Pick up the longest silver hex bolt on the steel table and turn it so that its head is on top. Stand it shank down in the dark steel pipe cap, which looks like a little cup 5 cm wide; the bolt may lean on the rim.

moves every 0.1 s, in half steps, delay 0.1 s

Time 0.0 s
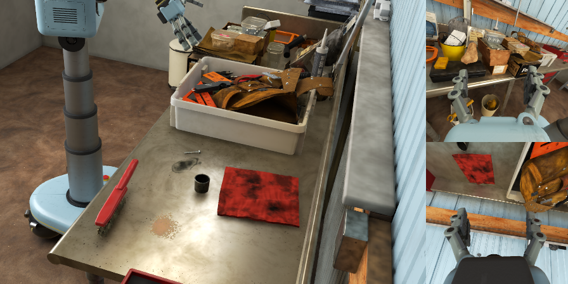C533 R497638595563574475518517597104e400581560 L488686844571507430432479429104e395661828

hold
R498502499503502497500
R498506496507508495500
R498512493514514493500
R498516493518520492500
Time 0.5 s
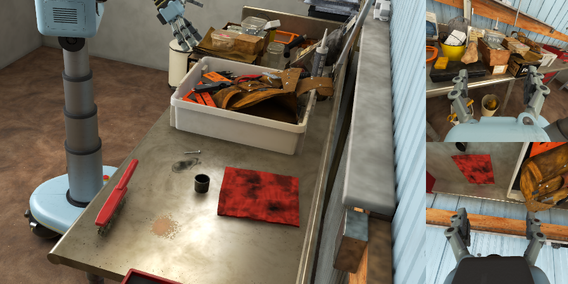C533 R497639594564573475522514597104e400586558 L488686844571507430432479429104e395661828

R498522493522524493500
R500524494525526492500e516636485
R502526494525528492500
R504528495525530492500
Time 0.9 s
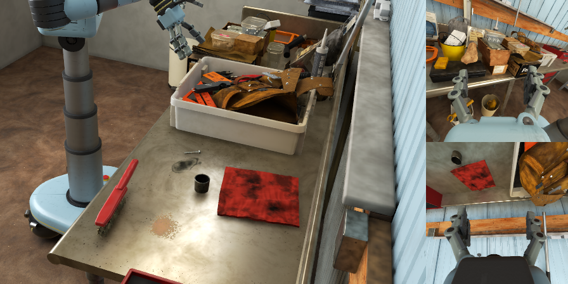C533 R497644594563574477538496592104e401607554 L488687844571507430432479430104e395661828

R504528493522530493500e513566506
R504528495522530493500
R507530495524532494500
R508532497522532495500
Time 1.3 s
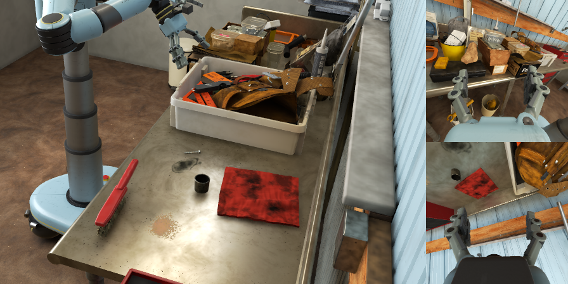C533 R498650593562575476556480580104e404623555 L488687844571508430432479429104e395661828

R507532498522532495500
R507532498522532495500
R507532495522532495500 L497498500
R508534497520532496500
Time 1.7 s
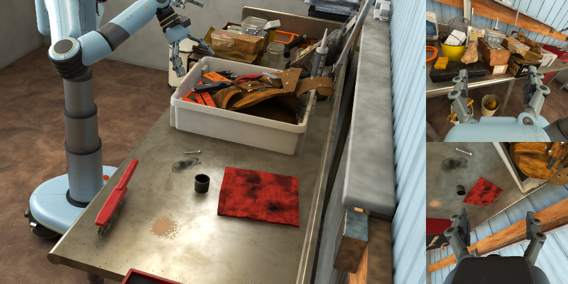C533 R500657593558577475572466561104e409643560 L488687844571508430432479429104e395661828

R510536495520532496500
R508538497521532497500
R507538495521532497500
R507538495521534497500
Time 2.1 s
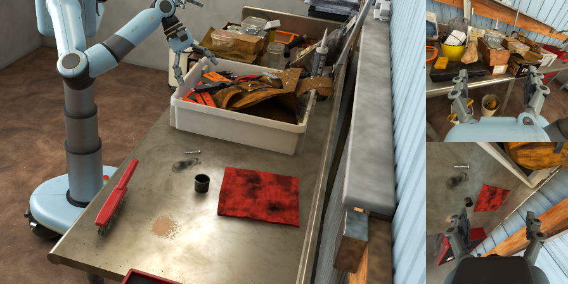C533 R502665592554580474582457537104e412655567 L488686844571508430432479429104e395661828

R508538497520534498500
R508538497520532498500
R507540495520532498500
R508540494518534497500
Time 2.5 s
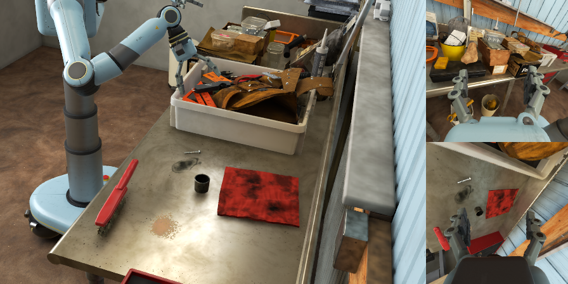C533 R503673591548583473588453510104e414663573 L488686844571508430432479429104e395661828

R508540494520534498500
R507540495518534500500
R507542495518534500500
R507542495518534500500
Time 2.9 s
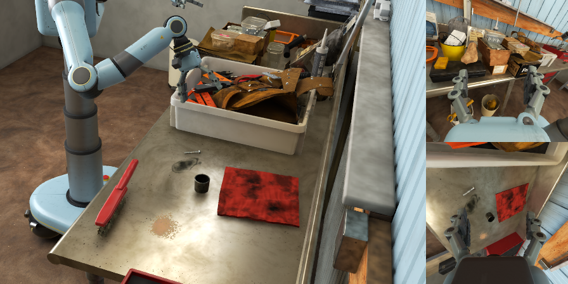C533 R505682590542587473586453482104e415669579 L488686844571508430432479429104e395661828

R507542495517534501500
R505542494516534500460
R505544494514534502460
R505544494516536503460
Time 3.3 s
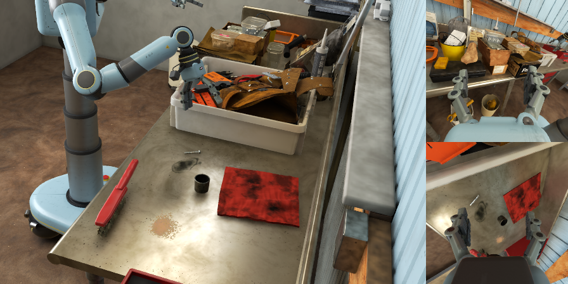C533 R506691590534590475579458456099e417673584 L488686844571508430432479429104e395661828

R505544497516536503460
R505544497513536503460
R504544495513536503467
R504544495513536503500
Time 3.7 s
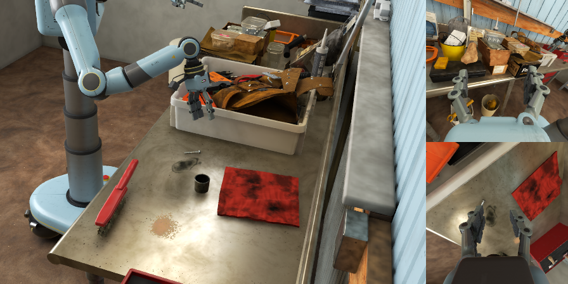C533 R507701589525594476566466433046e420677590 L488686844571508430432479429104e395661828

R504542495512536505500
R504542495512536505500
R504544495510536506500
R501546496509536505500
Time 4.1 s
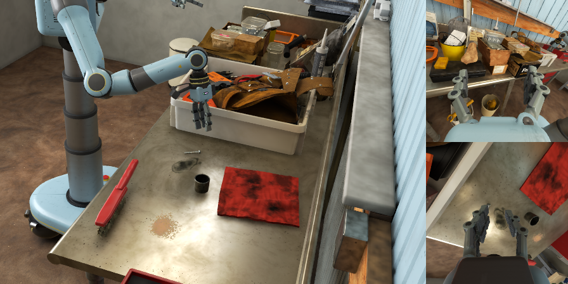C533 R508710588516597479547474415034e423678594 L488686844571508430432479429104e395661828

R503542497508534506500
R500538497506532505500
R501528498505526504500
R501520498503518503500
